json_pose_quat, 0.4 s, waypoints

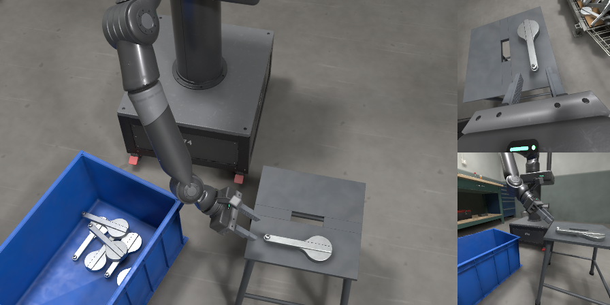R 667 313 465, 0 76 -65, 100 1 1, 48. Camera 1354 393 1787, -56 -12 -82, -21 98 0
{"arm": {"position": [0.667, 0.313, 0.465], "rotation": [0.297, -0.638, -0.645, -0.299], "gripper": 0.048}}

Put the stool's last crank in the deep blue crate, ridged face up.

{"arm": {"position": [0.666, 0.361, 0.417], "rotation": [0.297, -0.641, -0.642, -0.299], "gripper": 0.040}}
